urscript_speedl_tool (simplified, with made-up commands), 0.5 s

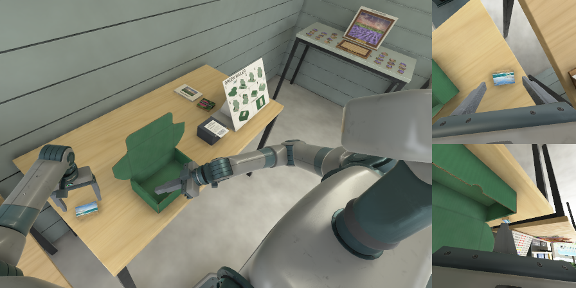R -103 780 463, -81 58 -4, 2 -4 -100, 0. L -378 831 420, 0 100 -1, -89 0 -46, 103. Base. Camera 910, 11 73 68, 99 -14 0

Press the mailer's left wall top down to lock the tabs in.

right: speedl(in_tool([0.049, 0.008, 0.053, -0.07, -0.13, -0.10]), a=5)
right: rq_move(255)
left: speedl(in_tool([0.000, 0.000, 0.000, 0.00, 0.00, 0.00]), a=5)
left: rq_move(50)
set_base([0.000, 0.000, 0.000])
